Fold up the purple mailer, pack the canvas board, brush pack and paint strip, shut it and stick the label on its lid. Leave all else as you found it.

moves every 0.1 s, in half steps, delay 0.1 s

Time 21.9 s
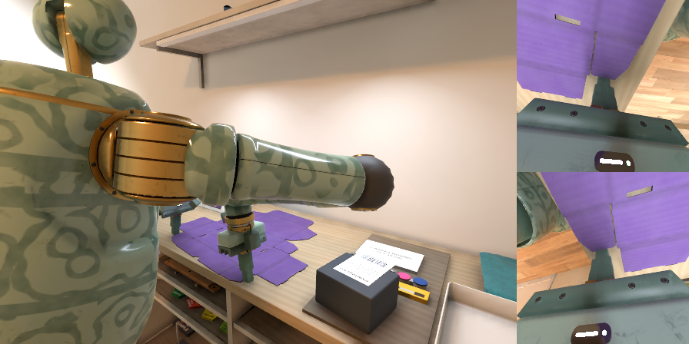C512 R492597394512599488573500569000e542528357 L429595459488598513427500432000e370533481

L525462470483500483500
L534464461483500483500
L541470454485500486500
L549488448489500491500
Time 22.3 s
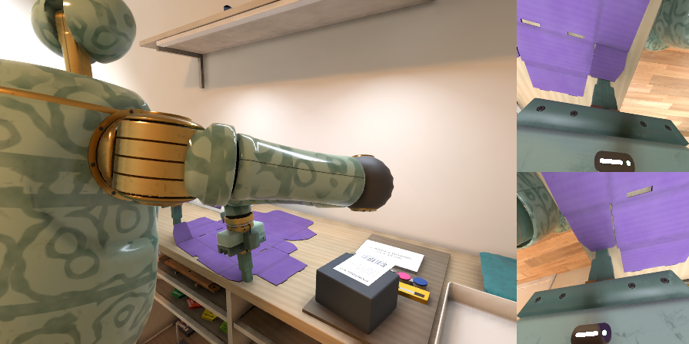C512 R491597394511599489573500569000e541528357 L433587454496600505427501432000e369529482

L554508442495500496500
L550534447
L540552459e550548481
L523550476
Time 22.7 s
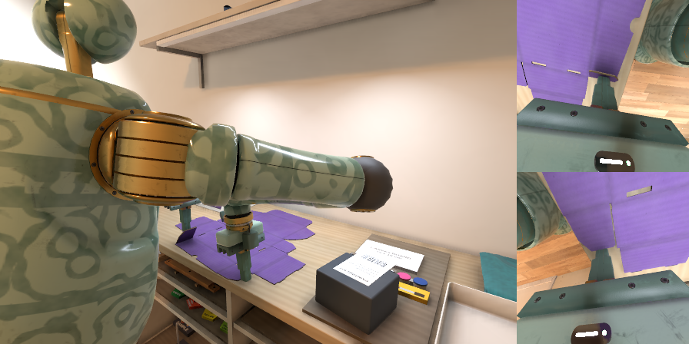C512 R491597395510599490573500569000e541528357 L443588443500600501427500432000e382532480

L507536490
R493508507 L500516497
R489508513 L499512498
R488500514
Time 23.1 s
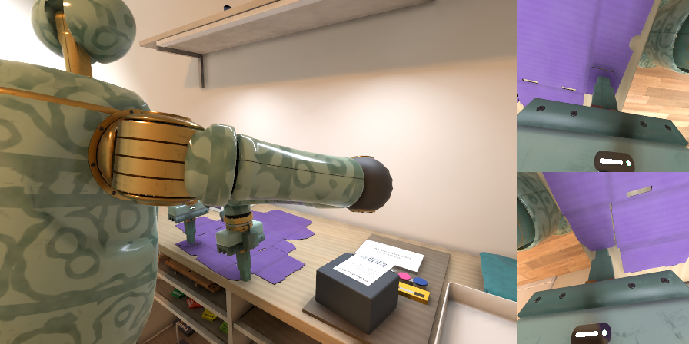C512 R491597395510599490573500569000e541528358 L446595440500600501427501432000e385538478

R489492513
R489480513503500505500
R489468513507500507500
R486462515513500511500
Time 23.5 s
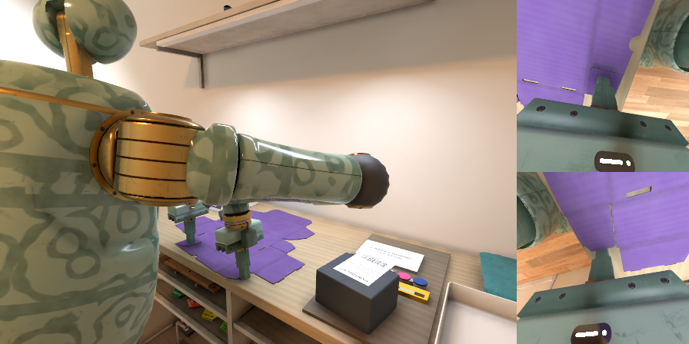C512 R490596396510599488573500568000e541527360 L446595440500600501427501432000e385538478

R479460522515500514500
R473462531514500512500
R463464541511500512500
R451484552
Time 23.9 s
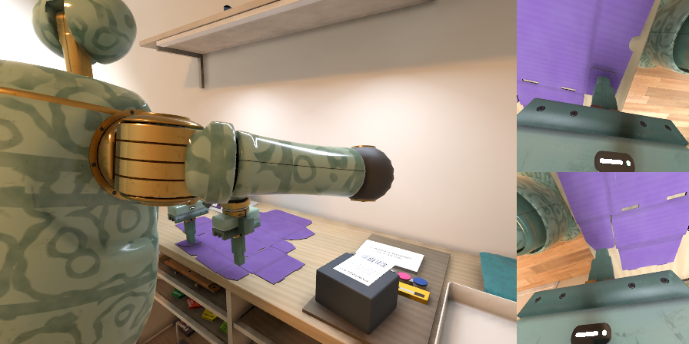C512 R486588400503600497573500568000e542524359 L446595440500600501427501432000e385538478

R448508557502500503500
R451536552e461536562
R463552541e466550542
R477550524
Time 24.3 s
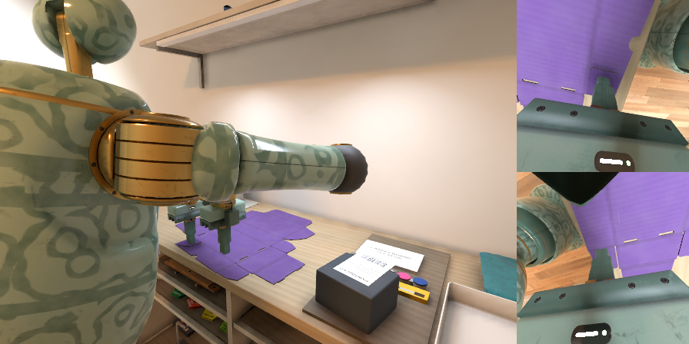C512 R474590412500600499573501568000e534529373 L446595440501600501427501432000e385538478

R493536510 L499508498
R500518503 L495490503
R503502498 L487468512
R509478489 L471454528
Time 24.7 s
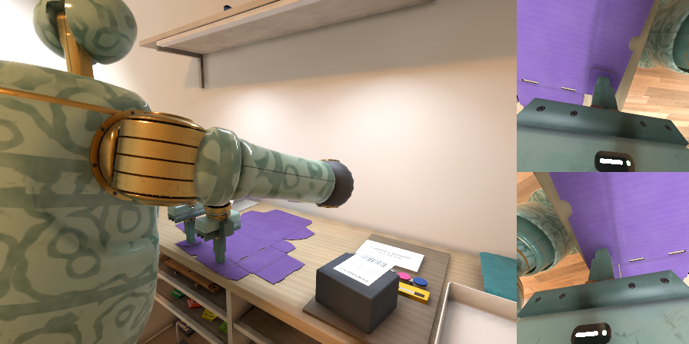C512 R473597415500600499573501568000e532532374 L446594440500600500427500432000e385537479

R518458480 L459456542
R530454466 L451474552
R542460455 L453490558
R548476446 L491498570509500499500
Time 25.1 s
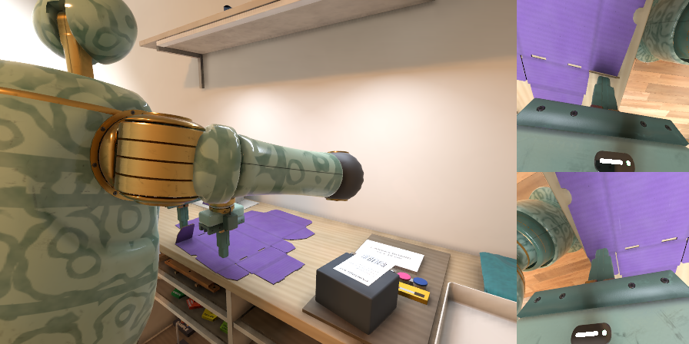C512 R476590411500600500573500568000e536527370 L438586448500600500427500432000e374531481

R553490450499500498500 L534500582515500497500
R571500489501500492500 L559500588518502494500
R587502531504498485500 L561500592518502494500e532512497
R593500551503498480500 L558500591521500495500
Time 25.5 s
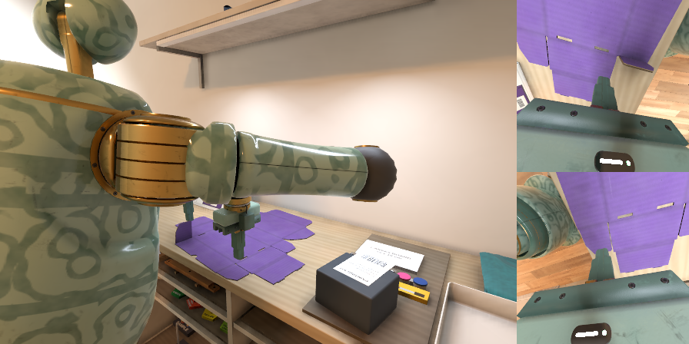C512 R489586403502600501573498568000e543523356 L443586465503600508427508432000e371530482

R594498556503500480500 L558500591521500495500
R594498556504500482500 L562498591520502493500
R594500556506498481500e498508501 L558498584518502494500
R593500554505498479500e498510504 L535498552514500495500
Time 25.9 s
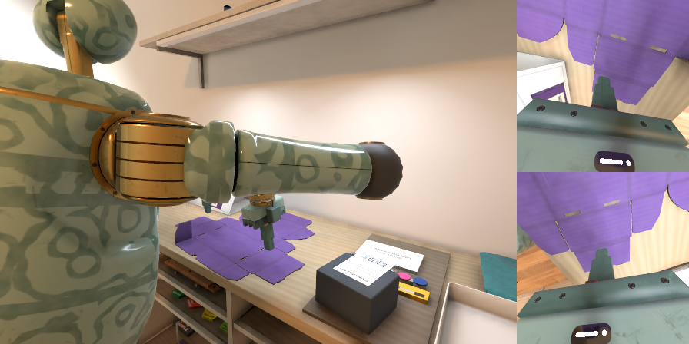C512 R511586416516599504571486569000e543522355 L457586486507597523427520435000e381533480

R588498550506498481500 L514498520
R555496532505500487500
R518498512
R501500502 L500498497
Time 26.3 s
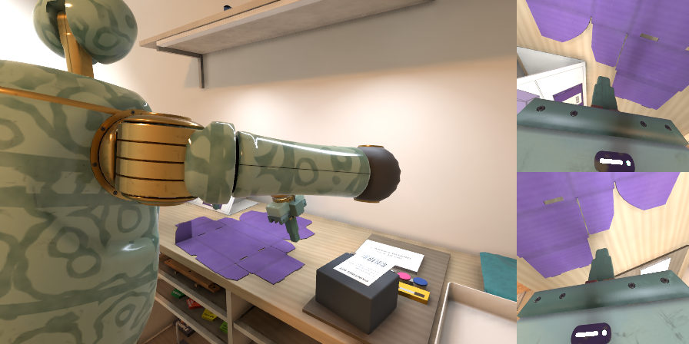C512 R525586424526596506569477569000e543523356 L460586491508596527427524436000e383533480

hold
hold
hold
R496532505 L499532508500502500500
R494562509500502500500 L499562516
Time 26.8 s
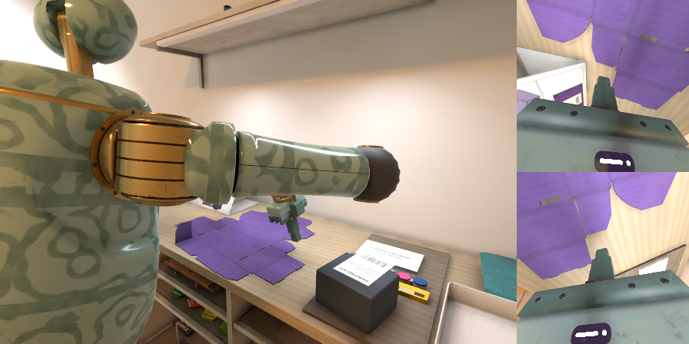C512 R525586424527596507569476569000e543523356 L460586491508596527427524436000e383533480

R496562508 L501564512
R495538506 L504540502
R485516513 L507516490
R473508524 L513510483
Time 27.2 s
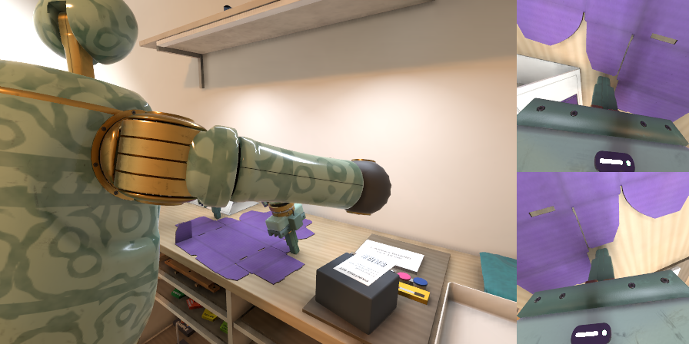C512 R525597425527596506569476568000e541530358 L460596493509596527427524437000e383539478

R476502525 L513510483497502500500
R488492514
R488480514503500505500
R483468514507498507500
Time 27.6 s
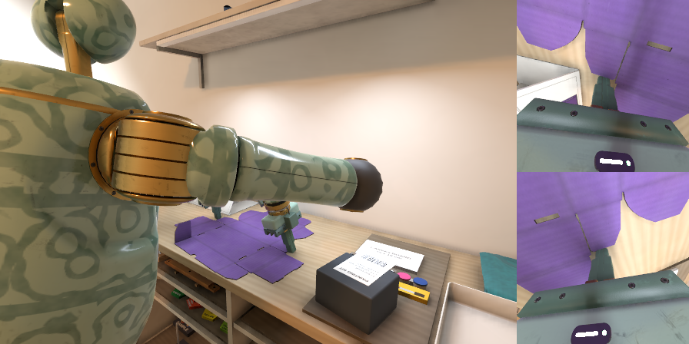C512 R523597427528596505569476568000e539529362 L461596492508596529427525437000e384539478

R481462518513498511500
R475460523516498516500
R466460534516498516500
R455468544513498515500
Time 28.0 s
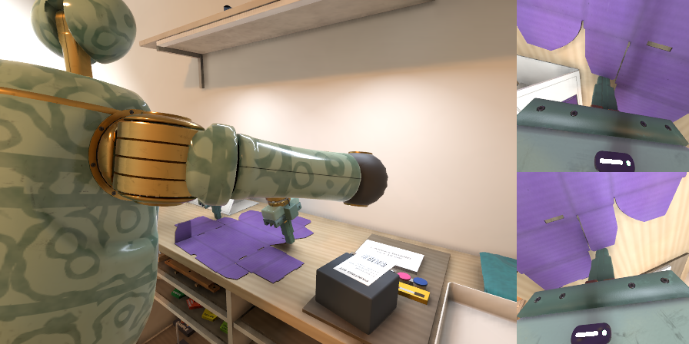C512 R521589429524596510570475567000e541526360 L461596492507595529427525437000e384539478

R442492556508498511500
R437522563
R445560554
R461586538
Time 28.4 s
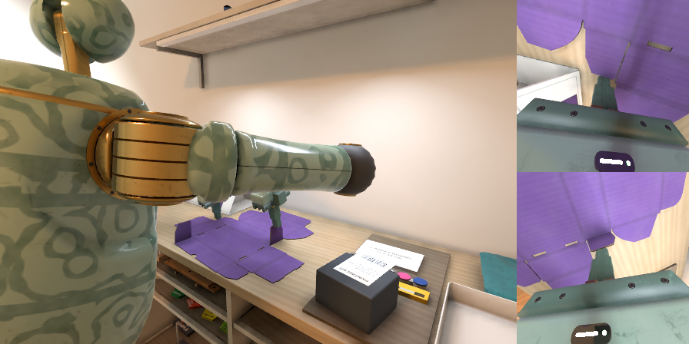C512 R509582443519597518571474565000e535526372 L461596492508595529427526437000e384539478

R482574520
R491536511 L509510489
R497518502 L513510483
L518510480
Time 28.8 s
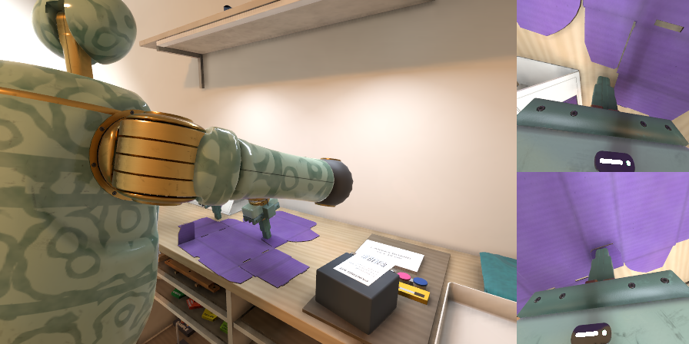C512 R506595446518597516571476566000e532532375 L461596492508596528426525437000e384539478

L517502483
L513494488
L508482494496500498500
L505470494495500496500
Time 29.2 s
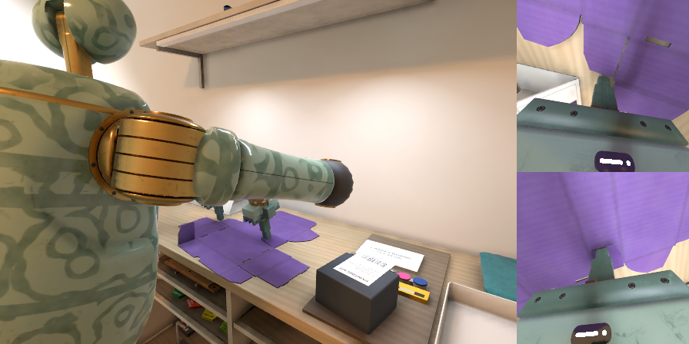C512 R506595446518597517571476566000e532532374 L464596489509596527426524437000e387538478

L509464491491500491500
L516462484489500488500
L526462474487500489500
L538466463489500491500
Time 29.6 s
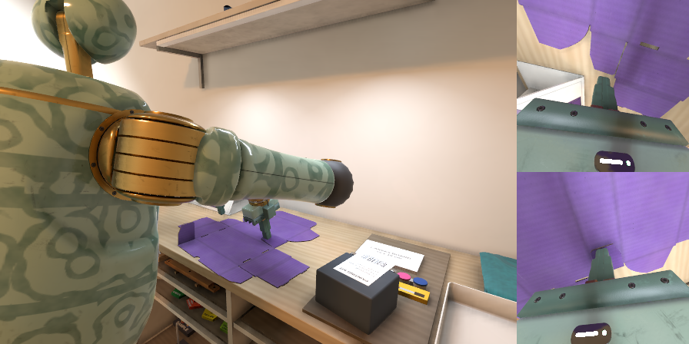C512 R506595446518597517571476566000e532532374 L466589487514597522428525436000e385536479

L548484451
L552508443
L549538448
L538556460
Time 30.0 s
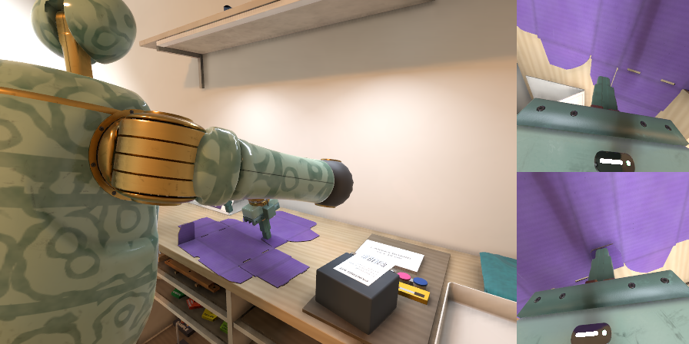C512 R506595446518597517571476566000e532532375 L476586475517597517428524435000e396536476

L523550476
R502508499 L509536489
R505490494 L502518499
R514470485 L500504500
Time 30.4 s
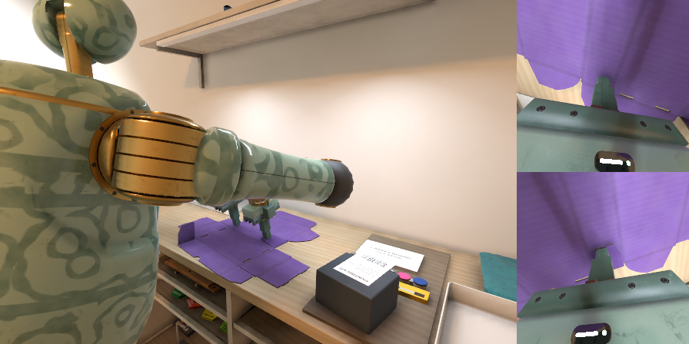C512 R506595446518597517571476566000e532532375 L480595471517597517429524434000e399540473

R528454470 L500480500
R537456456 L502460496
R548474446 L507442490
R543492440 L507438483
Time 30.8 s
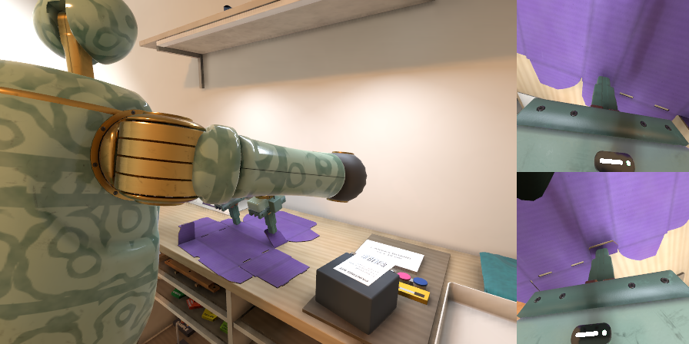C512 R512587439518597516571476566000e539526365 L480590471518597517429525434000e400537474

R506502427492502503500 L481464457495500503500
R462504416484502504500 L449496433490500510500
R439504411481502504500 L430514422488500514500
R436504411482502506500 L428516421488500514500
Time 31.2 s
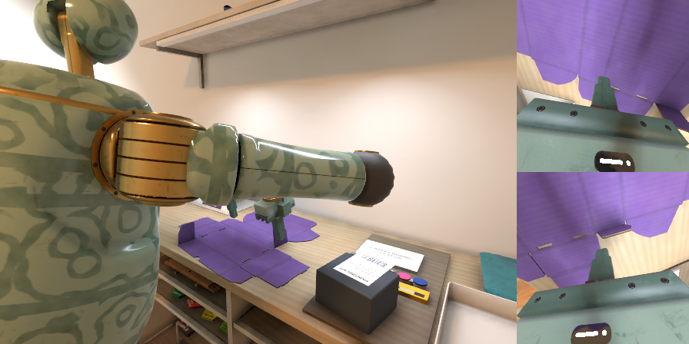C512 R513587425516598511572481566000e542525358 L476584462515598514428520434000e398534476

R438506409480502507500 L429516418488500514500
R436506408479500508500 L429516418488500514500
R436504408479500505500 L427516419488500514500
R441504414482502506500 L432516423488500511500
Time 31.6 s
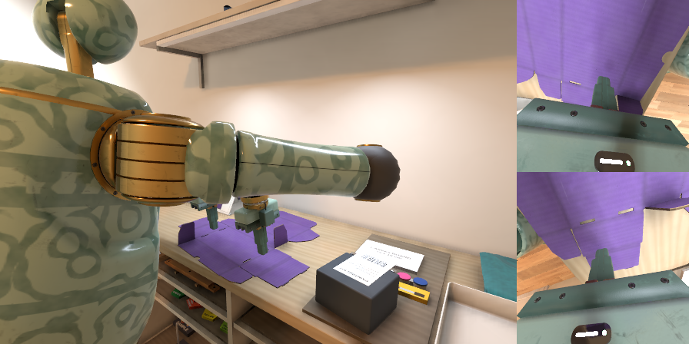C512 R500588407512599499573492568000e543523356 L461588446506600506426508433000e394533477

R462502446488502504500 L457510450491500509500e493510500
R485500479
hold
L500500500
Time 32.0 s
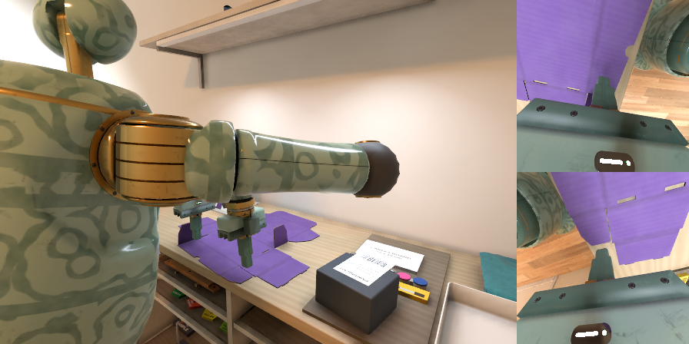C512 R492588395510599491574499567000e543522356 L452590436500600500426500433000e393535478

R500500497 L497494500
R507506485498502501500 L490468510
R513510473 L479442522500502500500
R512508479500502500500 L466442539
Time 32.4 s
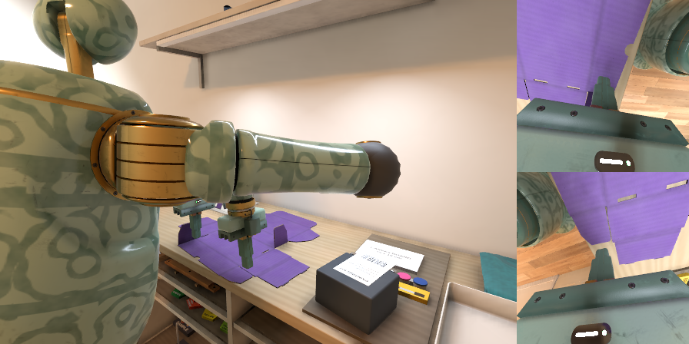C512 R492589394509599490574500567000e543522355 L451587436500600500426500433000e392533478

R504502492 L455460550500502500500
L448486557
L448510554
L466544534
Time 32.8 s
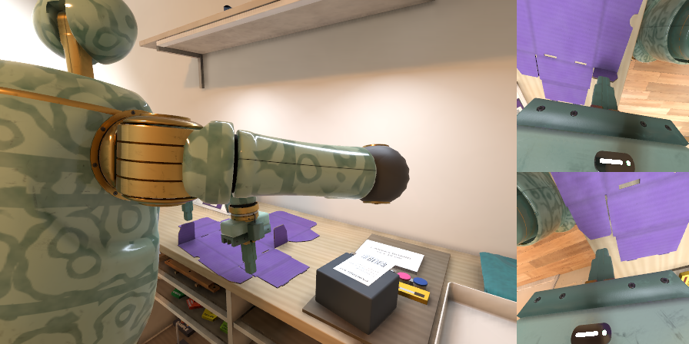C512 R494590391509599489575500566000e544523352 L441579448500600500425500433000e375526482

R500502500 L486568515e476554487
R500522500 L497574502
R498540501 L502564499
R498542501 L500550497
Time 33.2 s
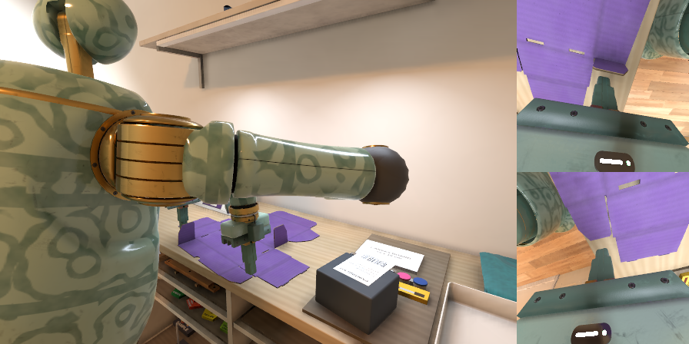C512 R494592391509599489575500566000e544524352 L438591451500600500425500434000e372535480

R495532503 L502536496
R485516513 L509518489
R474508526 L516510481
R479500525 L516510481
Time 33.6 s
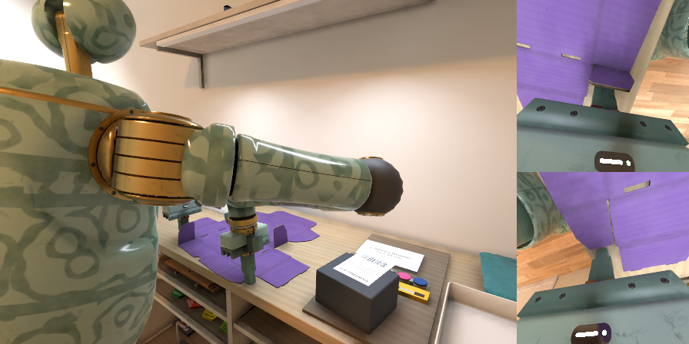C512 R493597392510599489575500566000e543528354 L439597450500600501425501434000e372539479

R488492518
R494480512505500504500
R491468511506500505500
R488462514511500509500
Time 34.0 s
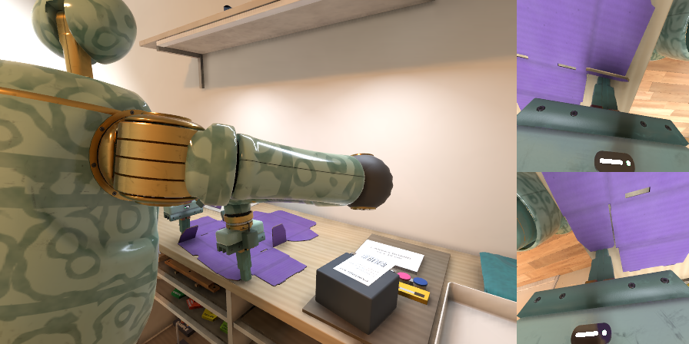C512 R491596395510599488575500566000e542527358 L440597449499600501425500434000e374539479

R482460520515500514500
R475460530515500514500e503496493
R464466543514500512500
R454486553
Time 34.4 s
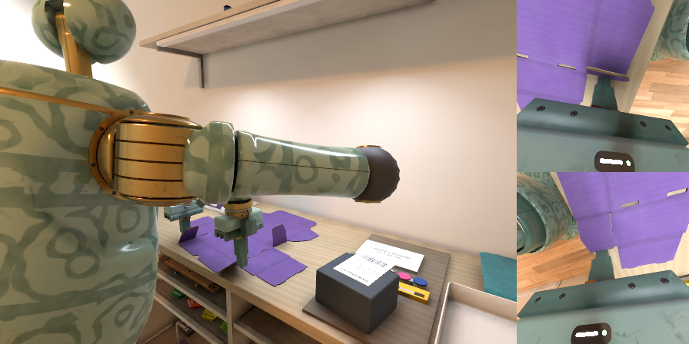C512 R488588398503600496575500566000e543524356 L440597449499600501425500434000e375539479

R449508559
R452534554
R461550542
R479548525 L502510496500500500500
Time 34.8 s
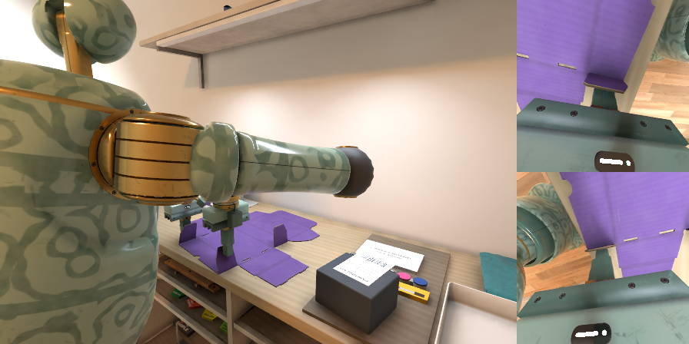C512 R478589409500600499575500566000e537526369 L441597449500600500425500434000e375539479

R493532510 L500508497
R504496495 L493496505
R514466485 L488480521
R526454471 L503464552
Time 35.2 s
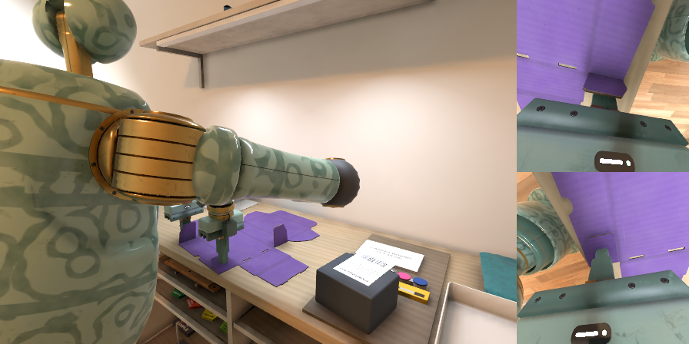C512 R475595412500600499575500566000e534531371 L440597449500600500425500434000e374539479

R537458456 L526460577
R546476445 L544466589506500498500
R553492450500500500500e532498421 L552474593512500496500
R563498495504500495500 L556484595520502493500
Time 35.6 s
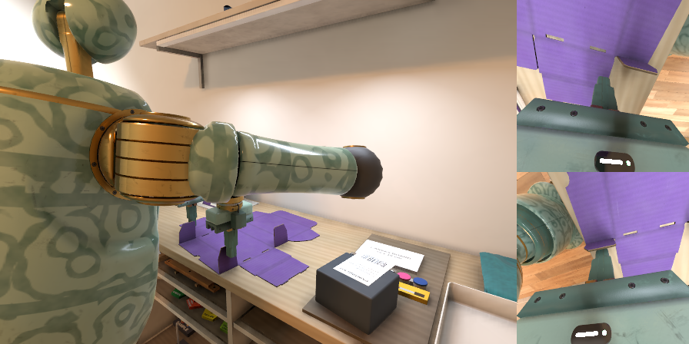C512 R483587404500600500575500566000e541524361 L445590464500600502425502434000e374534481

R571500545507500490500 L562492596527502490500
R576502571511500487500 L566496598530502491500
R575502574511500487500 L561496589530502491500
R577500573512500486500 L538496554
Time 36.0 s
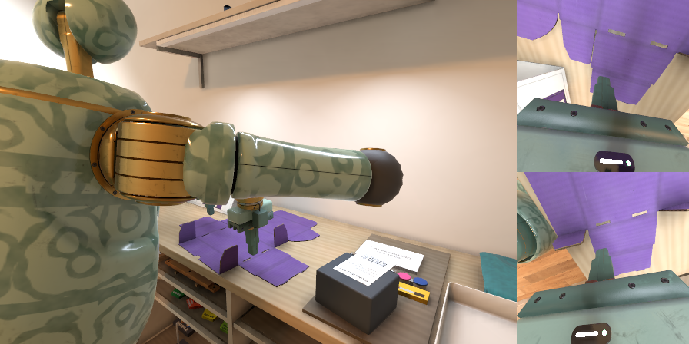C512 R497587409505600505575493566000e543524354 L458588484506598518425516436000e382533480

R577500573512500486500 L514498520509500496500
R575500574512500486500
R570500570512500486500
R544500545
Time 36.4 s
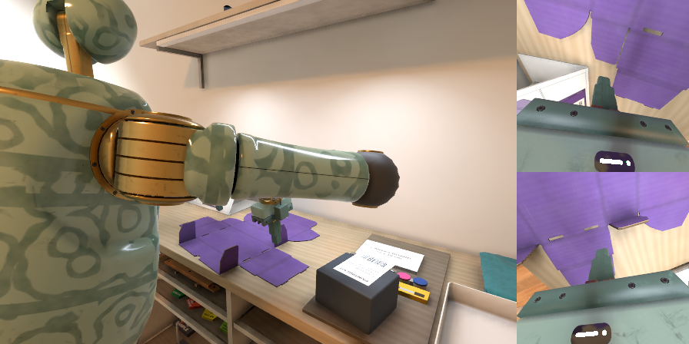C512 R513587425514598512574481565000e542526356 L463587491509596527425524438000e385534479

hold
hold
hold
hold
